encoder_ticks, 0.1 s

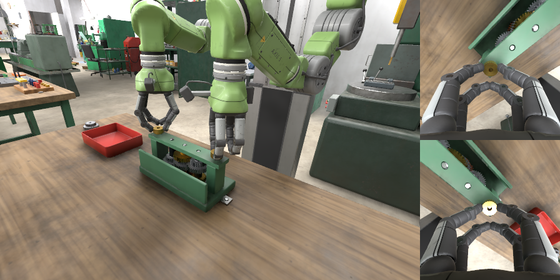R joints -11 -19 87 33 136 126 -167, 494 -117 964, 0 0 -100, 69 -72 0, 22, tips 18 -19 146, 18 19 146, -18 6 141, -18 -5 141. L joints -13 3 35 80 105 165 163, 499 102 964, 0 0 -100, -70 -71 0, 21, tips 19 19 147, 18 -18 146, -18 -6 142, -18 5 142. Torso joints 795. Base. Camera 832 311 1176, -72 -54 -44, -61 79 3
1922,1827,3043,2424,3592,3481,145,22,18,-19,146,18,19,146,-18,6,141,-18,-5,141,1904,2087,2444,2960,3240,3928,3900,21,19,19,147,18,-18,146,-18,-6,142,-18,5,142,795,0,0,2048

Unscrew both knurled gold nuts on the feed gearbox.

1924,1827,3051,2413,3595,3477,83,7,18,-1,139,18,-7,135,-18,-5,136,-18,6,135,1899,2080,2451,2961,3235,3927,3965,6,19,-2,138,19,7,135,-18,7,135,-18,-7,135,795,0,0,2048
